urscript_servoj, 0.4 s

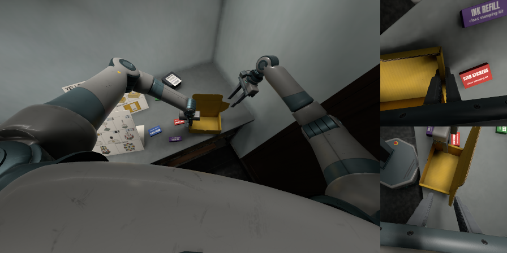R joints 50 28 -52 80 72 -91 -68, 639 -143 233, -12 34 -93, 95 30 -1, 50. L joints 68 16 -125 83 61 -50 -85, 552 92 27, 10 2 -99, -14 99 0, 8. Torso joints 929. Base. Camera 118 9 874, 44 8 -90, 18 -98 0
servoj([0.8737, 0.4816, -0.9022, 1.4025, 1.2597, -1.5863, -1.1868]) # right
rq_move(155) # right
servoj([1.1951, 0.2755, -2.1734, 1.4426, 1.0627, -0.8671, -1.4860]) # left
rq_move(238) # left
set_torso([0.929])
set_base([0.000, 0.000, 0.0000])

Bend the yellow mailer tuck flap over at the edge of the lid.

servoj([0.8784, 0.3428, -0.8877, 1.3055, 1.2229, -1.5162, -1.0112]) # right
servoj([1.1953, 0.2746, -2.1756, 1.4436, 1.0615, -0.8662, -1.4915]) # left
rq_move(255) # left
set_base([0.000, 0.000, -0.0001])
